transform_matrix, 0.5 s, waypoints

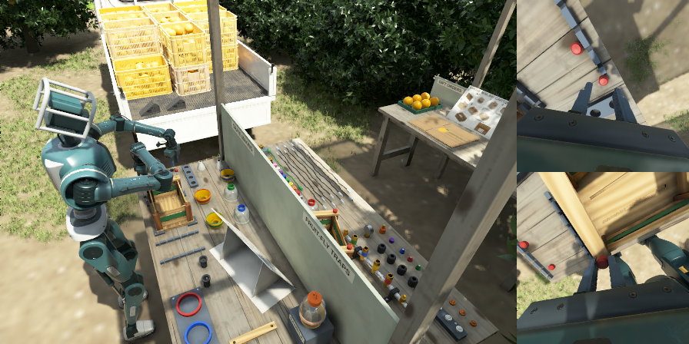R 286 113 167, -1 -1 -100, -28 -96 1, 20. L 484 355 66, 0 0 -100, 72 70 0, 38. Base. Camera 243 -1412 1297, 34 72 -61, 90 -43 0
right matrix: 0.959 -0.283 -0.006 0.286 -0.283 -0.959 -0.005 0.113 -0.004 0.007 -1.000 0.167; gripper: 0.020
left matrix: -0.697 0.717 -0.004 0.484 0.717 0.697 0.000 0.355 0.003 -0.003 -1.000 0.066; gripper: 0.038
base: 0.000 0.000 0.000

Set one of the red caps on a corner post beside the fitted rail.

right matrix: 0.959 -0.283 -0.005 0.285 -0.283 -0.959 -0.005 0.113 -0.004 0.006 -1.000 0.157; gripper: 0.000
